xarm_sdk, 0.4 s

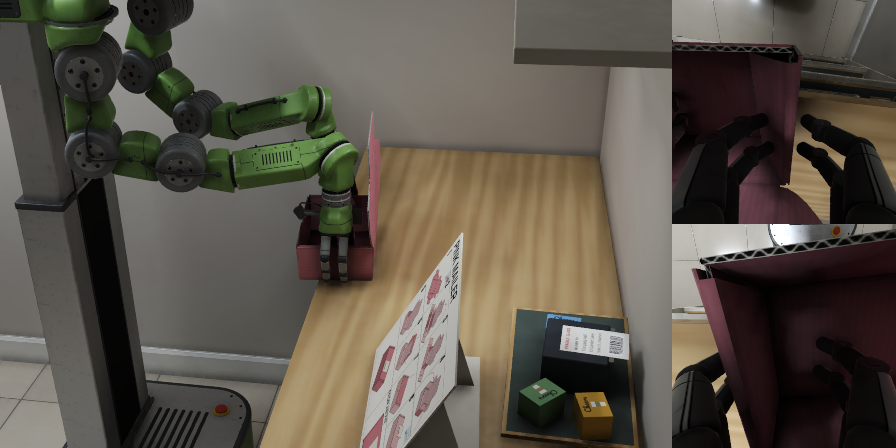R 526 -102 880, 1 -6 -100, -3 100 -6, 71, tips 18 -43 147, 18 44 147, -18 42 147, -18 -43 147. L 508 104 921, 27 0 -96, -10 100 -3, 35, tips 19 26 146, 18 -25 146, -18 -19 146, -18 24 147. Base. Camera 863 -1796 1931, -17 86 -48, 98 18 -3
right.set_servo_cartesian([526.1, -101.7, 880.4, -176.5, 0.5, -178.2])
right.set_gripper_position(477)
right.move_thumb(18.5, -43.0, 146.5)
right.move_index(18.4, 43.8, 146.6)
right.move_middle(-18.4, 42.5, 146.9)
right.move_ring(-18.4, -42.6, 146.8)
left.set_servo_cartesian([508.5, 103.7, 921.3, -178.4, 15.8, -174.0])
left.set_gripper_position(235)
left.move_thumb(18.5, 25.6, 146.3)
left.move_index(18.4, -25.2, 146.3)
left.move_middle(-18.4, -18.8, 146.5)
left.move_ring(-18.4, 23.7, 146.6)
base.move(0.0, 0.0, 0.0)

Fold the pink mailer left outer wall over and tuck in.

right.set_servo_cartesian([522.3, -101.9, 867.8, -175.1, 0.0, -178.1])
right.set_gripper_position(554)
right.move_thumb(18.5, -42.9, 146.6)
right.move_index(18.4, 54.8, 147.6)
right.move_middle(-18.4, 43.5, 146.9)
right.move_ring(-18.4, -43.0, 146.8)
left.set_servo_cartesian([517.6, 110.1, 899.9, -180.2, 32.0, -174.3])
left.set_gripper_position(131)
left.move_thumb(18.5, 18.8, 145.3)
left.move_index(18.4, -15.9, 144.7)
left.move_middle(-18.4, -10.4, 144.6)
left.move_ring(-18.4, 13.7, 144.6)
